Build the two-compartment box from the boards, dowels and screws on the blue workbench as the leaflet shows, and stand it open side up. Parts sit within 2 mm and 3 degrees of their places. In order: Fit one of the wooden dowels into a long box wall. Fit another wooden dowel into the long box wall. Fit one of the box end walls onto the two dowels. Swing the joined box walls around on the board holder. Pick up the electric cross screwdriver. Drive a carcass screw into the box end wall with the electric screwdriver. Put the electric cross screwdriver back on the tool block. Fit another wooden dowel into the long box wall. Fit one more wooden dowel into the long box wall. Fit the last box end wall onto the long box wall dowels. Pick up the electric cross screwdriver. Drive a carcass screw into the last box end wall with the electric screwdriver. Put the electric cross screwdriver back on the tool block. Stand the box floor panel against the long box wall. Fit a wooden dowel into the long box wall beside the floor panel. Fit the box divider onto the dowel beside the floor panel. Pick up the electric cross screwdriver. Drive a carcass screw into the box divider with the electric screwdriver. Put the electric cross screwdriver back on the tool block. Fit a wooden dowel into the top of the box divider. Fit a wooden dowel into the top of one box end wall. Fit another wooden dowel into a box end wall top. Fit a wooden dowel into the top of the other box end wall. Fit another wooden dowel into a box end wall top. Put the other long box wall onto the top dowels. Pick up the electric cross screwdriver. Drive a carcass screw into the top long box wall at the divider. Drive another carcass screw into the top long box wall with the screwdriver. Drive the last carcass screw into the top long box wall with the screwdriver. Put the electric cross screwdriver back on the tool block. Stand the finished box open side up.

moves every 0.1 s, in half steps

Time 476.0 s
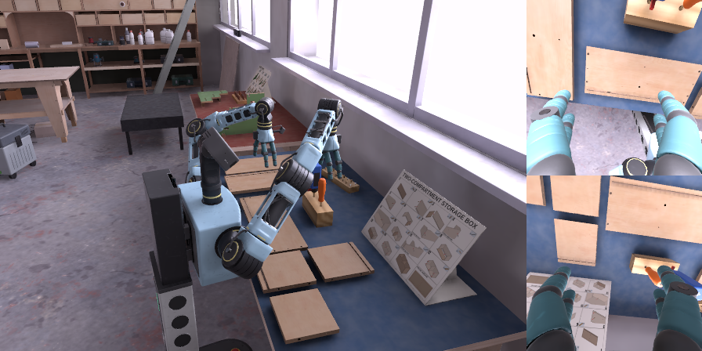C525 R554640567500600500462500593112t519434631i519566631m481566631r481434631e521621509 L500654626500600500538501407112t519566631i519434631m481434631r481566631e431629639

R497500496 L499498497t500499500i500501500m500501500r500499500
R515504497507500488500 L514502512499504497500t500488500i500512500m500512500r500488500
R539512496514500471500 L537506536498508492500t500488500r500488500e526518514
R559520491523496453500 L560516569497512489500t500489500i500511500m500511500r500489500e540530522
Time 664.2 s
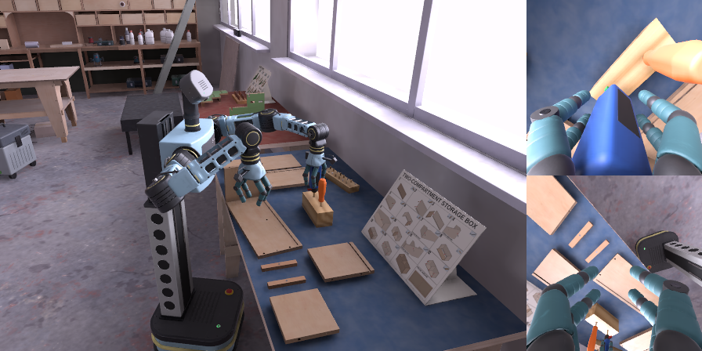C525 R491649530506600503412504547041t519472631i519528631m481528631r481472631e424632507 L553680625499600504443503418062t519539631i519461631m481461631r481539631e504630682

hold
Li500501500r500499500
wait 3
L496480503
L496446503
L496404503
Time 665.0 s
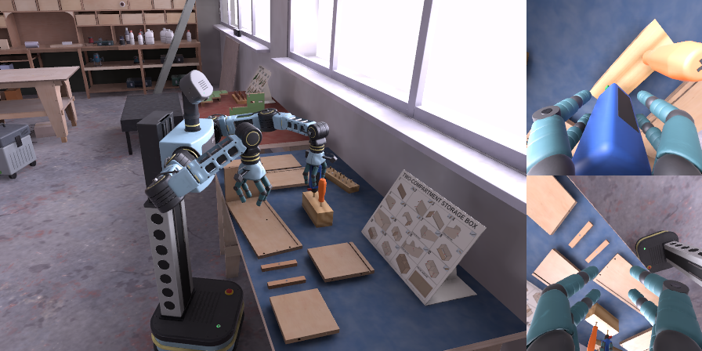C525 R491649530506600503412504547041t519472631i519528631m481528631r481472631e424632507 L553677625500600504443503418060t518538631i519462631m481462631r481538631e504629682

L496368503
L499352518500508496500t500488500i500512500m500512500r500488500
L504354548500524487500
L508376586500536479500t500488500i500512500m500512500r500488500
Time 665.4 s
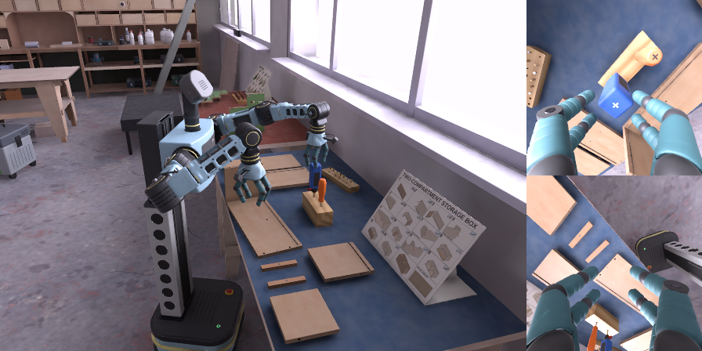C525 R491649530506600503412504547041t519472631i519528631m481528631r481472631e424632507 L554655627502600503440504420044t518529631i519469631m481469631r481530631e501619679

L511406622497542476500t500487500i500512500m500512500r500488500
L519464633494528478500t500494500i500506500m500506500r500494500
L532534620491504484500t500487495i500520493m500520493r500480493
L538594598488480493500t500497500i500505500m500505500r500496500
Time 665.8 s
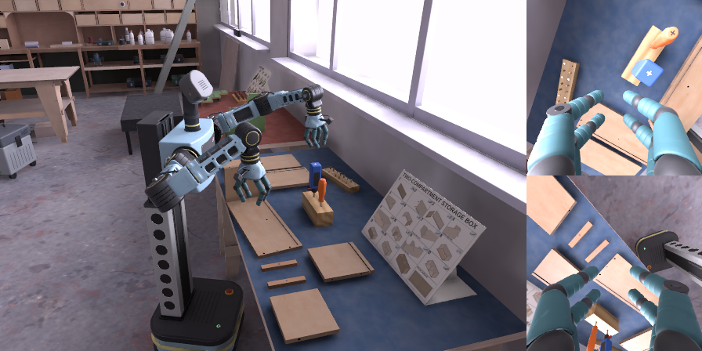C525 R490649531506600503412504547041t519472631i519528631m481528631r481472631e425632507 L557646646515599499428510431020t518517630i519482630m481482630r481518630e500616701

L533628582486464504500t500492497i500512496m500512496r500488496
L521638582489462512500t500477489i500531481m500531481r500469481
L510636594493464517500t500493497i500511496m500511496r500489496
L511634597498468517500t500509504i500489505m500490505r500510505e496554550
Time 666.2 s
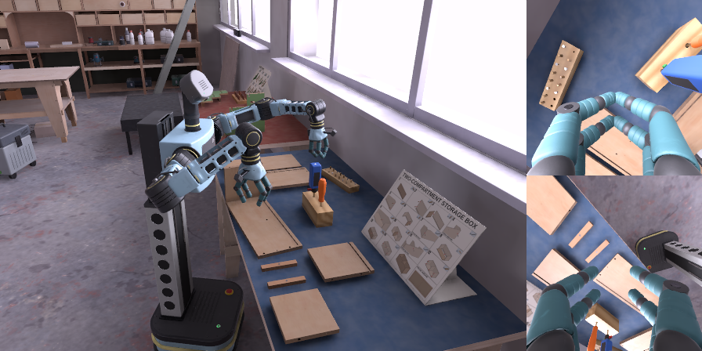C525 R491649530506600503412504547041t519472631i519528631m481528631r481472631e424632507 L563667659512599495443503418000t518507627i519496626m481495626r481505626e500627714

L523634592502468517500t500510504i500488505m500489505r500512505
L534630575503468515500r500509504
L539620558504470514500t500503501
L534600541504476509500t500500501i500498501
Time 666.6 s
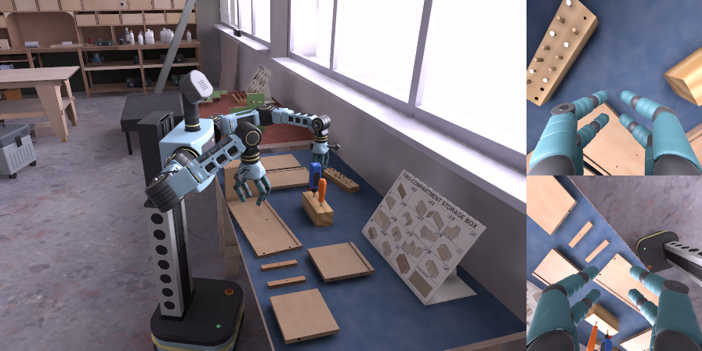C525 R491649531506600503412504547041t519472631i519528631m481528631r481472631e425632507 L566686672504600497456499410015t518516631i519485630m481485631r481515631e501635716

L523578529506482506500
L513550518504488502500
L506526510
hold
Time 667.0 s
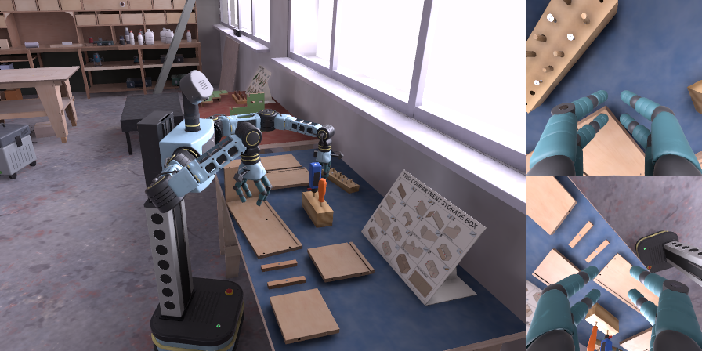C525 R491649530506600503412504547041t519472631i519528631m481528631r481472631e424632507 L570699676500600500466500406016t518516631i519484631m481484631r481516631e503640713

hold
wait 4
L498498499
hold
hold
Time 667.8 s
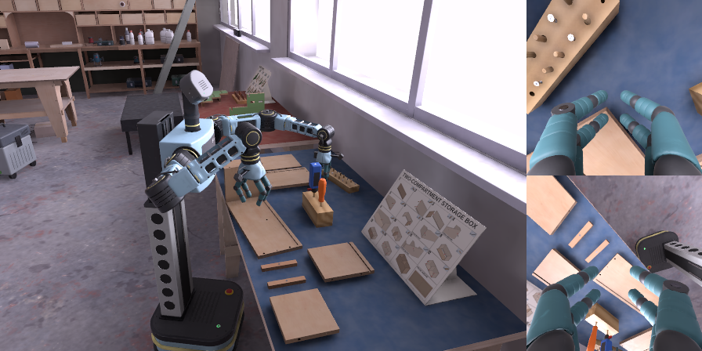C525 R491649530506600503412504547041t519472631i519528631m481528631r481472631e424632507 L571700676500600500466500406016t518516631i519484631m481484631r481516631e503640713

hold
hold
R499496502 L499494502
R499484502e502482501 L499484502e502484492
R499468502e504468500 L499466502e502470492
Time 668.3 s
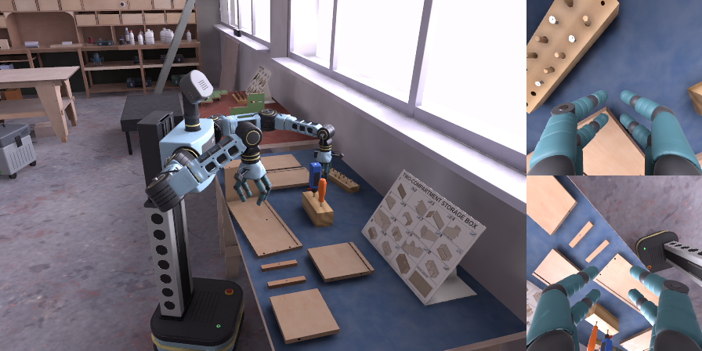C525 R491648530506600503412504547041t519472631i519528631m481528631r481472631e425631507 L571698676500600500466500406016t518516631i519484631m481484631r481516631e503639712

R496448503e504452500 L496450503e501454494
R496440503e506446501 L495440502e503448495
R496442503e504448500 L496444503e501450494
R497448501e504450500 L496448503e501454494
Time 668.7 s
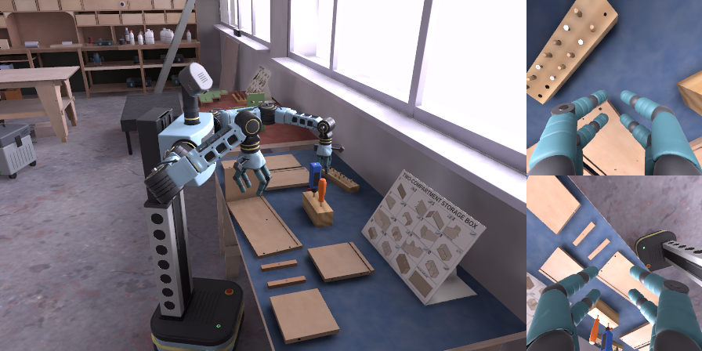C525 R491639530506600503412504547041t519472631i519528631m481528631r481472631e425623507 L571689676500600500466500406016t518516631i519484631m481484631r481516631e503631713

R499454502e503452499 L499452502e501456494
R499450502e502448501 L497450501e503452495
R498452504e502450501 L497454501e503454495
R496454503e502454501 L497456501e503456495
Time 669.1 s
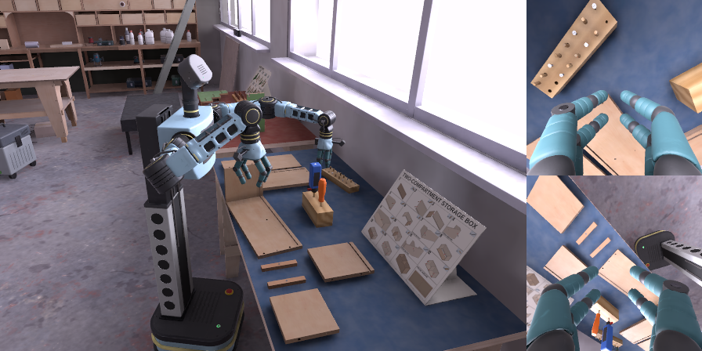C525 R491631530506600503412504547041t519472631i519528631m481528631r481472631e425616507 L571682676500600500466500406016t518516631i519484631m481484631r481516631e503623712

R496456503e503456499 L496456503e503460495
R497456501e501454498 L497456501e503456495
R499462502e498452499 L496462503e503456495
L496476503
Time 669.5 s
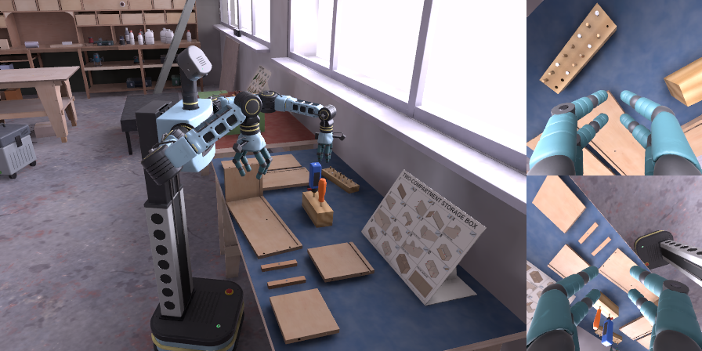C525 R491625530506600503412504546041t519472631i519528631m481528631r481472631e425608507 L571675676500600500466500406016t518516631i519484631m481484631r481516631e503616712

R496488503 L496488503
hold
hold
hold
hold
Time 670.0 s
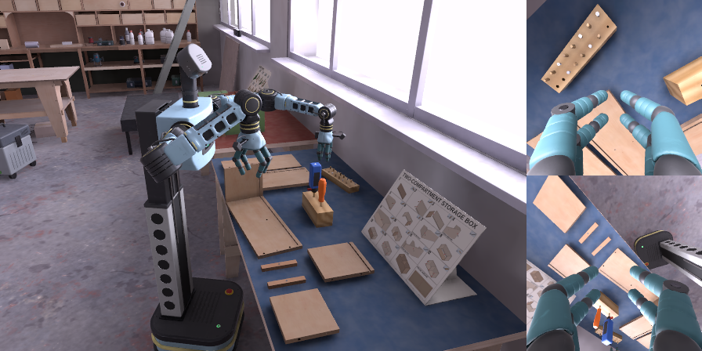C525 R491624530506600503412504547041t519472631i519528631m481528631r481472631e424606507 L571674676500600500466500406016t518516631i519484631m481484631r481516631e503614713

B501507500
B502519500
B504534500
B506546501
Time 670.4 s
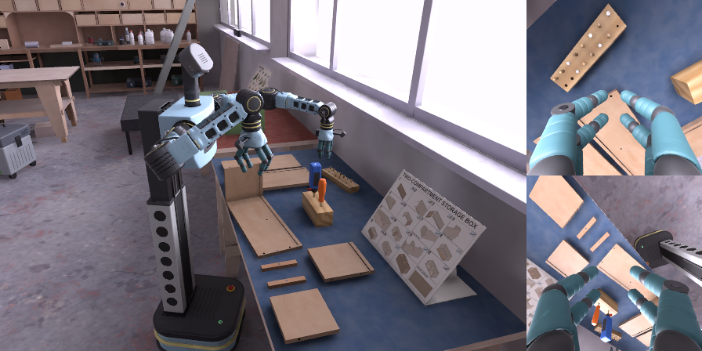C525 R493624538506600503412504547041t519472631i519528631m481528631r481472631e426606514 L573674684500600500466501406016t518516631i519484631m481484631r481516631e504614720

B507555501
B507559501
B507559501
B507554501
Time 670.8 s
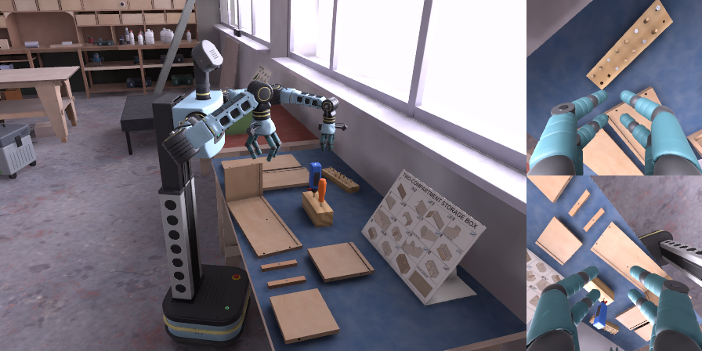C525 R500624564506600502411504546041t519472631i519528631m481528631r481472631e433606537 L580674710500600500466500406016t518516631i519484631m481484631r481516631e510614743

B506546500
B504534500
B502520500
hold
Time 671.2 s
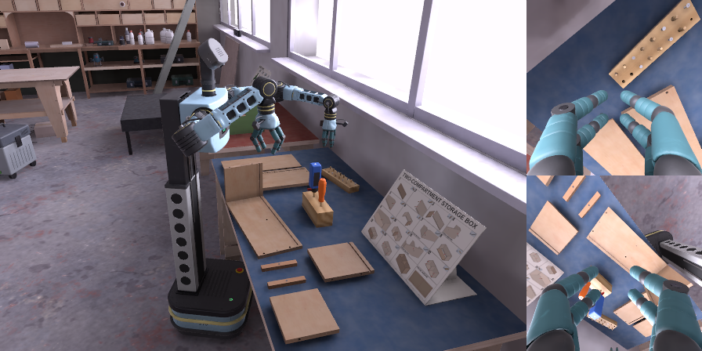C525 R503623577506600502411504546041t519472631i519528631m481528631r481472631e436606552 L583675723500600499466499406016t518516631i519484631m481484631r481516631e514614758

hold
hold
hold
hold
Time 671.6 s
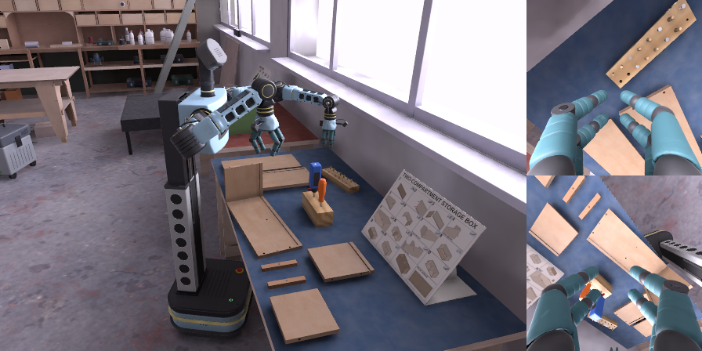C525 R503624575506600503411504546041t519472631i519528631m481528631r481472631e437606552 L582674721500600500466500406016t518516631i519484631m481484631r481516631e514614758

hold
hold
hold
hold
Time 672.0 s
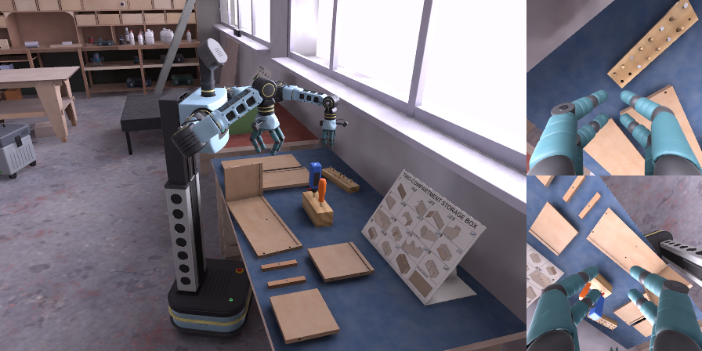C525 R503624576506600503411504546041t519472631i519528631m481528631r481472631e437606552 L582674722500600500466500406016t518516631i519484631m481484631r481516631e514614758

L497534501
L499570502
L501600503
L502606501
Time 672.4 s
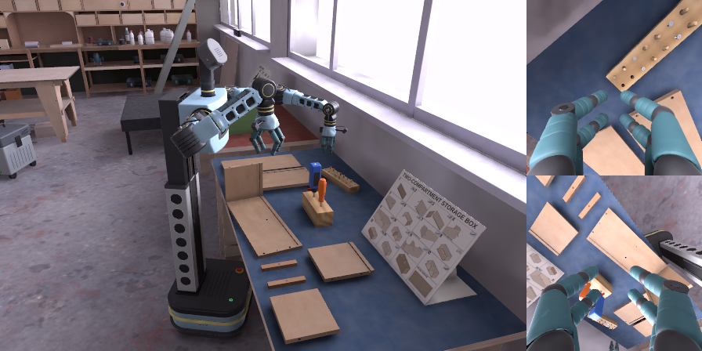C525 R503624576506600503411504546041t519472631i519528631m481528631r481472631e437606552 L583685722500600500466500406016t518516631i519484631m481484631r481516631e515618757

L500592500
L497572501
L497542501
hold
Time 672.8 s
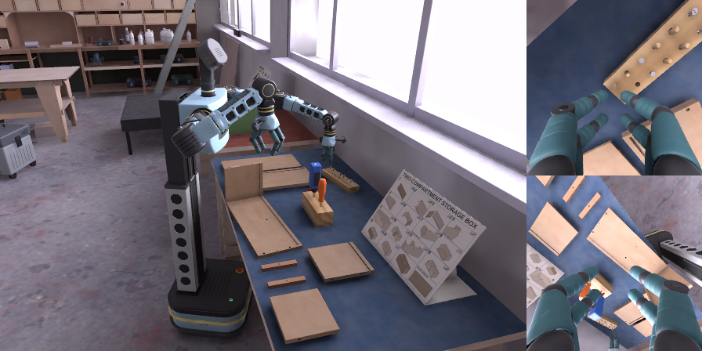C525 R503624575506600503411504546041t519472631i519528631m481528631r481472631e437606552 L583696721500600500466500406016t518516631i519484631m481484631r481516631e515624754

hold
hold
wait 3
L496516500
L496532498502498501500
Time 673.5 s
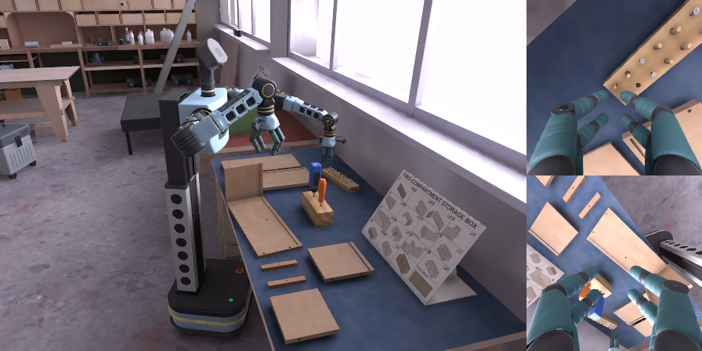C525 R503624575506600503411504546041t519472631i519528631m481528631r481472631e437606552 L583697721500600500466500406016t518516631i519484631m481484631r481516631e515625754

L496540498
L498536499
L497530501
L496524503
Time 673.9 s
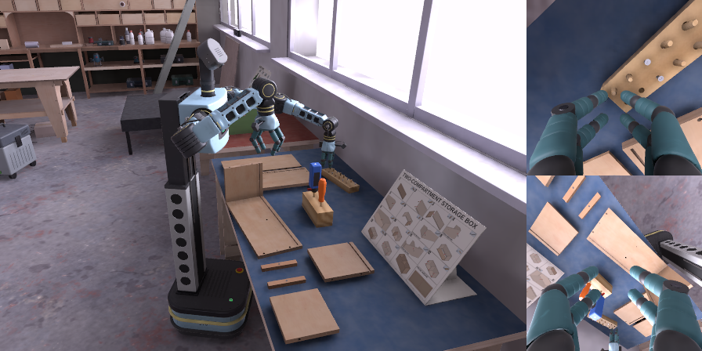C525 R503624575506600503411504546041t519472631i519528631m481528631r481472631e437606552 L583703721499600501467500406016t518516631i519484631m481484631r481516631e515628751

L496516503
hold
hold
L497500501
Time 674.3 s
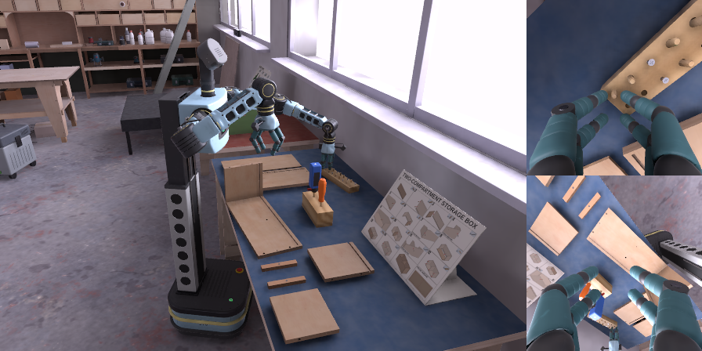C525 R503624575506600503411504546041t519472631i519528631m481528631r481472631e437606552 L583706721500600501467500406016t518516631i519484631m481484631r481516631e515629751

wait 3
Lt500494500i500505500m500505500r500495500
hold
Lt500494500i500505500m500505500r500494500
Lt500494500i500505500m500505500r500494500
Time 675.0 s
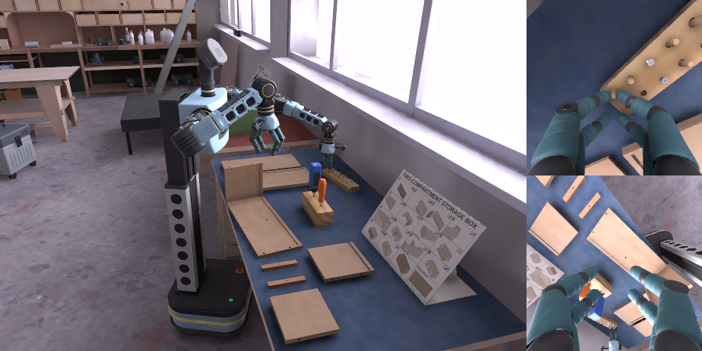C525 R503624575506600503411504546041t519472631i519528631m481528631r481472631e437606552 L583706721500600501467500406007t518511632i519487631m481488631r481512631e515629751

Lt500498500i500501500m500505500r500494500
Lm500505500r500494500
Lt500497499i500503499m500501500r500499500
Lt500493497i500508497m500505497r500495497
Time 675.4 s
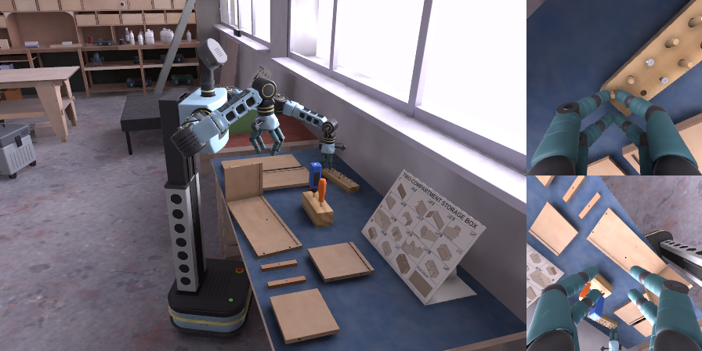C525 R503624575506600503411504546041t519472631i519528631m481528631r481472631e437606552 L583706721500600501467500406005t518509632i519488632m481492632r481507632e515629751

Li500509496m500506496r500494496
Li500509497m500506497r500494497
hold
hold
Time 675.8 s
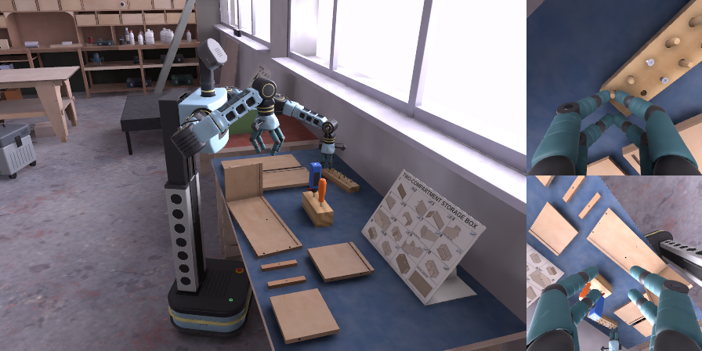C525 R503624575506600503411504546041t519472631i519528631m481528631r481472631e437606552 L583706721500600501467500406003t518508631i519488632m481493630r481506630e515629751

hold
hold
hold
hold
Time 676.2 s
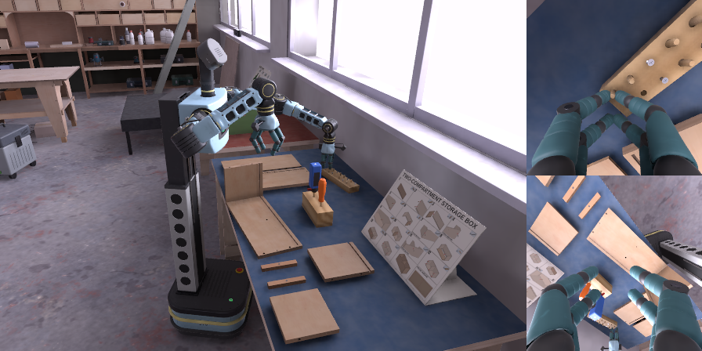C525 R503624575506600503411504546041t519472631i519528631m481528631r481472631e437606552 L583706721500600501467500406003t518508631i519488632m481493630r481506630e515629751

hold
hold
hold
hold
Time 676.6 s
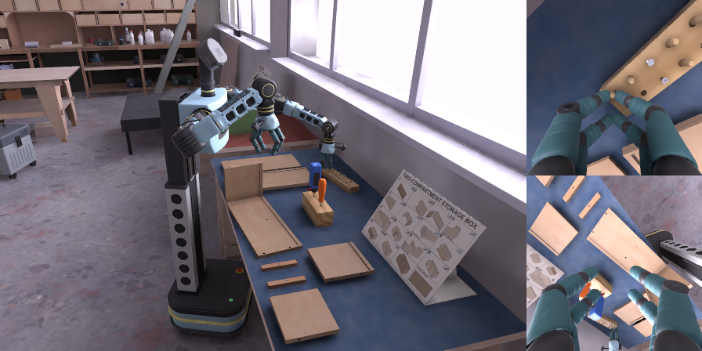C525 R503624575506600503411504546041t519472631i519528631m481528631r481472631e437606552 L583706721500600501467500406003t518508631i519488632m481493630r481506630e515629751

hold
hold
hold
hold
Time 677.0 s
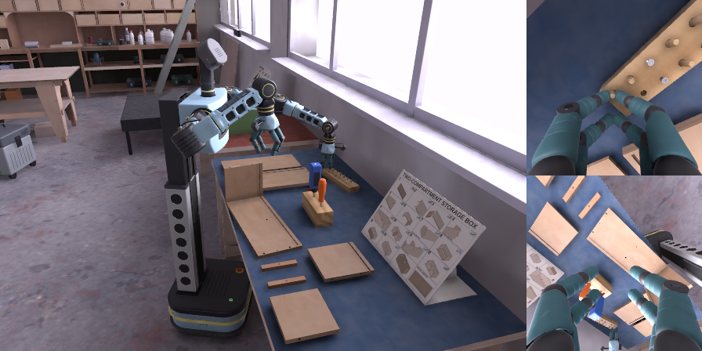C525 R503624575506600503411504546041t519472631i519528631m481528631r481472631e437606552 L583706721500600501467500406003t518508631i519488632m481493630r481506630e515629751

hold
hold
hold
hold
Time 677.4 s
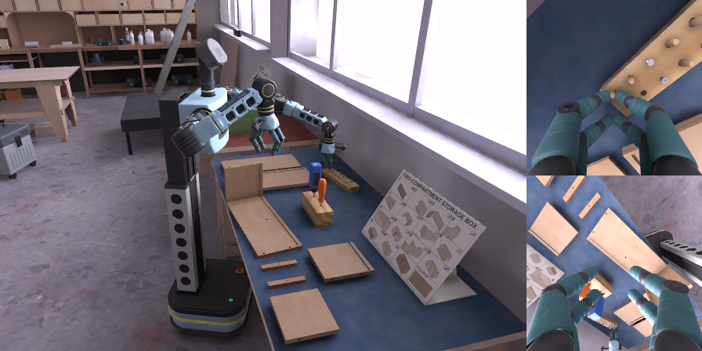C525 R503624575506600503411504546041t519472631i519528631m481528631r481472631e437606552 L583706721500600501467500406003t518508631i519488632m481493630r481506630e515629751

hold
hold
hold
hold
